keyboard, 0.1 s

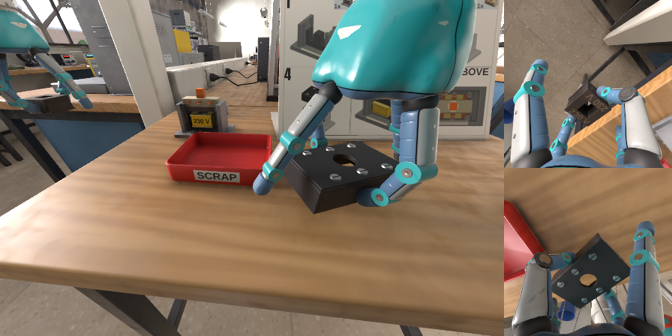R 89 99 139, 0 100 0, 30 0 -95, 52, tips 0 -32 122, 86 0 117, 0 33 122, -83 0 118. L -377 75 326, -1 100 0, 10 0 100, 38, tips 0 26 123, 75 0 122, 0 -26 123, -75 0 122. Base. Head -12 34. Camera 148, 0 56 83, 100 0 0

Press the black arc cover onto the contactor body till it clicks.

R> a19 r9 w21 e2 x15 ring -1 0 -1 L> x15
